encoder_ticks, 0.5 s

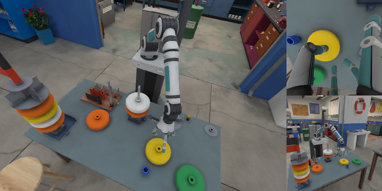R joints -31 45 90 -4 43 -93, 585 300 142, 6 -2 -100, -60 80 -6, 58, tips 0 -38 147, 110 -35 132, 21 30 147, -22 29 147, -110 -35 132. Torso joints 602. Base. Camera 1009 274 913, -65 -19 -74, -37 93 8
1697,2559,3070,1998,2535,991,58,0,-38,147,110,-35,132,21,30,147,-22,29,147,-110,-35,132,602,0,0,2048

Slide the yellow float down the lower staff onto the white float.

1728,2714,2856,2052,2622,802,56,0,-36,147,113,-37,129,21,29,147,-22,29,146,-113,-36,129,602,0,0,2048
